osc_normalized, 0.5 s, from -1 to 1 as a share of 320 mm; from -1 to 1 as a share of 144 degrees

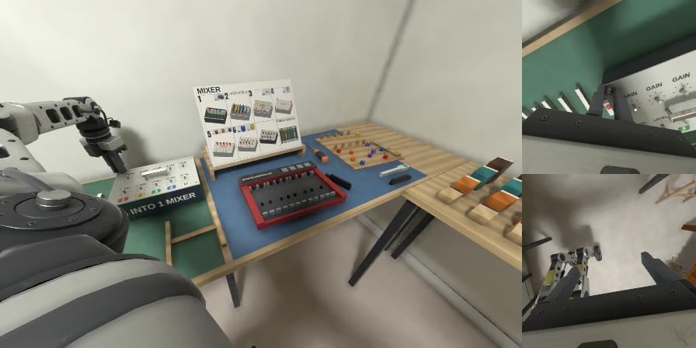R 294 -406 249, 0 0 -100, 0 -100 0, 110. L 166 760 99, 0 0 -100, 47 -88 0, 17. Base. Head 40 37. Camera 106 56 457, 61 51 -61, 64 -77 0

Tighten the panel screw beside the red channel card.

[0.000, 0.000, 0.000, 0.000, 0.000, 0.000, -1.00, 0.000, 0.000, 0.000, -0.001, 0.002, 0.442, 0.69, 0.000, 0.000, 0.000, 0.000, 0.000]
